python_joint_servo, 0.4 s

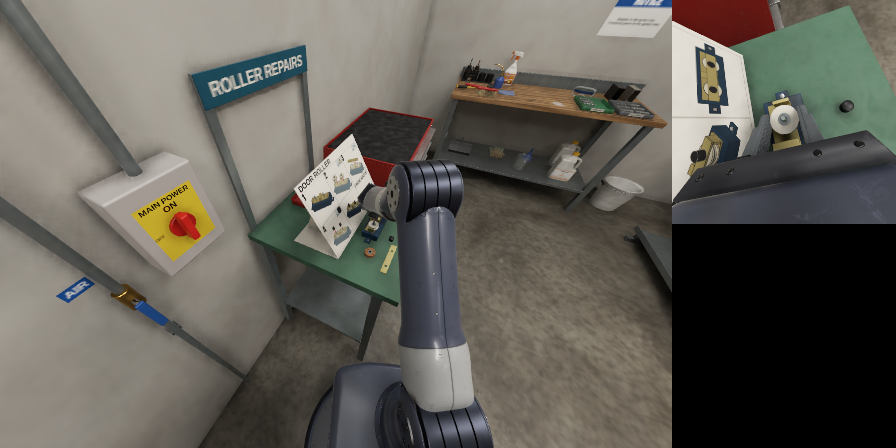R joints -12 51 74 132 -29 71, 701 57 57, 59 -24 -77, -36 -93 2, 39. Torso joints 522. Base. Camera 22 163 669, 69 7 -72, 11 -99 0
arm.servo_j([-0.214, 0.893, 1.297, 2.301, -0.509, 1.234])
arm.gripper.move(0.039)
torso.move(0.522)
base.move(0.000, 0.000, 0.000)

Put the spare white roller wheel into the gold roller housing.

arm.servo_j([-0.215, 0.900, 1.297, 2.290, -0.503, 1.247])
arm.gripper.move(0.000)
